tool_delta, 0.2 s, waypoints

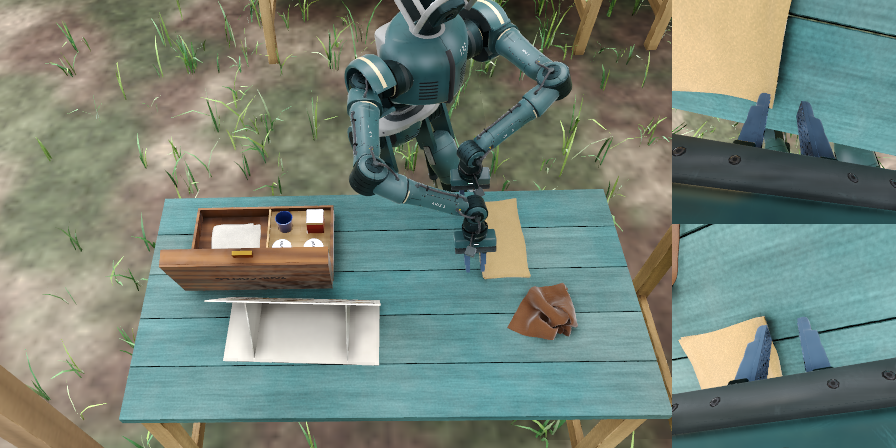R 331 1520 915, 10 96 -27, -99 12 3, 30. L 342 1511 1153, 11 99 0, -99 11 6, 30. Base. Camera 1558, -4 82 58, 100 4 0

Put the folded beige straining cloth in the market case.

R502494463497499485500 L509471469493502516500 B500500500
